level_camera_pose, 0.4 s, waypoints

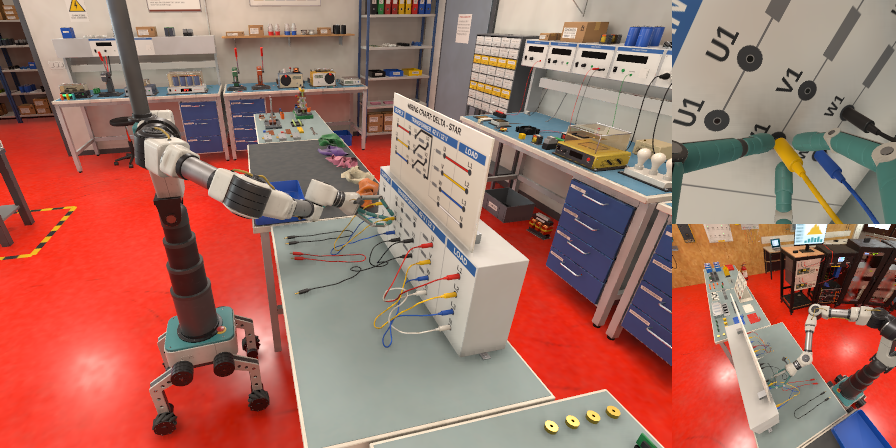R 189 649 1242, 87 45 19, -44 89 -11, 19, tips 0 -16 199, 13 8 199, -14 8 199. Base. Camera 1619, -1 48 88, 100 1 0
R547662560587545519456589489019t500500500i500500500m500500500 B500500500

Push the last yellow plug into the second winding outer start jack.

R541663560597505522495600499020i501501500m499501500
